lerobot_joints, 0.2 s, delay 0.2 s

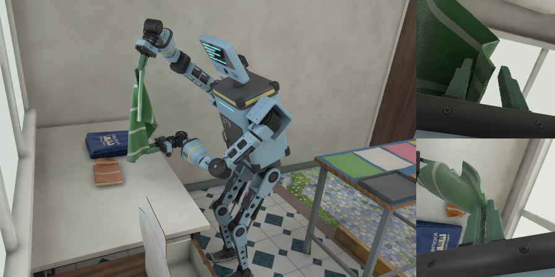R joints 143 5 -66 39 90 -103 95, 588 -68 1413, 38 28 -88, 72 51 48, 4. L joints 60 -3 -68 89 -45 -84 75, 576 -44 986, 98 15 -10, -15 99 -1, 37. Torso joints 458. Base. Camera 986 1505 1769, -40 -82 -40, -91 42 6
{"right_j1.pos": 143.3, "right_j2.pos": 5.4, "right_j3.pos": -66.1, "right_j4.pos": 38.8, "right_j5.pos": 90.4, "right_j6.pos": -103.4, "right_j7.pos": 95.1, "right_grip.pos": 4, "left_j1.pos": 60.3, "left_j2.pos": -2.5, "left_j3.pos": -67.9, "left_j4.pos": 88.8, "left_j5.pos": -45.0, "left_j6.pos": -84.2, "left_j7.pos": 75.0, "left_grip.pos": 34, "t1.pos": 458.5, "forward.pos": 0.0, "left.pos": 0.0, "turn_left.pos": 0.0}

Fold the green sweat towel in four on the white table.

{"right_j1.pos": 143.3, "right_j2.pos": 5.4, "right_j3.pos": -66.1, "right_j4.pos": 38.8, "right_j5.pos": 90.4, "right_j6.pos": -103.4, "right_j7.pos": 95.3, "right_grip.pos": 0, "left_j1.pos": 60.3, "left_j2.pos": -2.5, "left_j3.pos": -67.9, "left_j4.pos": 88.7, "left_j5.pos": -45.0, "left_j6.pos": -84.1, "left_j7.pos": 75.0, "left_grip.pos": 0, "t1.pos": 458.5, "forward.pos": 0.0, "left.pos": -0.1, "turn_left.pos": 0.0}
